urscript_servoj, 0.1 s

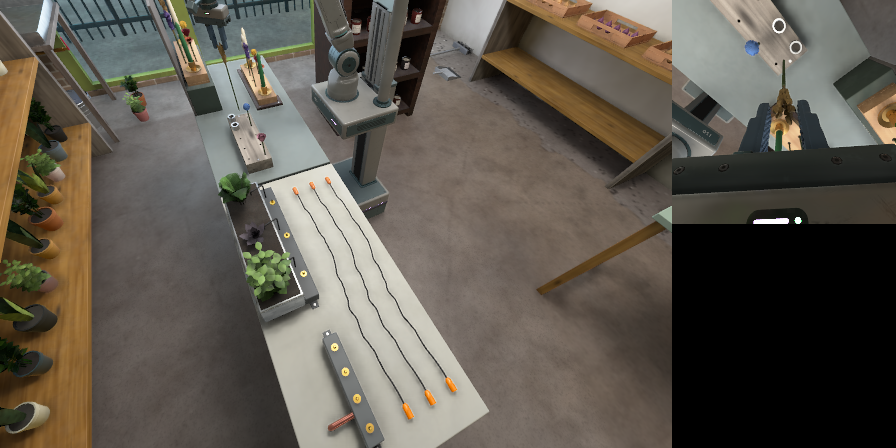R joints 6 17 -2 82 0 82 -59, 553 -64 365, -1 0 -100, 79 -62 0, 27. Torso joints 550. Base. Camera 712 1116 873, -28 -48 -83, -88 47 4
servoj([0.1071, 0.2926, -0.0268, 1.4279, 0.0044, 1.4261, -1.0365])
rq_move(192)
set_torso([0.550])
set_base([0.000, 0.000, 0.0000])

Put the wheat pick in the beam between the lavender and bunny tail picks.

servoj([0.1919, 0.2773, -0.0585, 1.4621, 0.0094, 1.4076, -1.1532])
rq_move(195)
set_base([0.000, 0.000, -0.0002])
